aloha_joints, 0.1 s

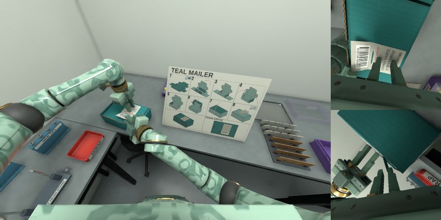R joints 21 -2 -56 100 0 -43 -24, 440 175 100, 68 69 -25, -53 22 -82, 11. L joints 72 34 -69 84 113 -112 -29, 523 181 88, -4 -12 -99, 93 -37 1, 23. Torso joints 358. Base. Head 0 50. Camera 135 1 531, 64 0 -76, 0 -100 0
[1.265, 0.593, -1.202, 1.472, 1.975, -1.955, -0.508, 0.21, 0.366, -0.031, -0.984, 1.751, 0.001, -0.756, -0.415, 0.10, 0.358, 0.000, 0.000, 0.000, 0.000, 0.871]

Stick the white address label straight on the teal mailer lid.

[1.277, 0.596, -1.207, 1.475, 2.000, -1.970, -0.497, 0.21, 0.313, 0.073, -0.976, 1.963, 0.072, -0.868, -0.414, 0.10, 0.358, 0.000, 0.000, 0.000, 0.000, 0.871]
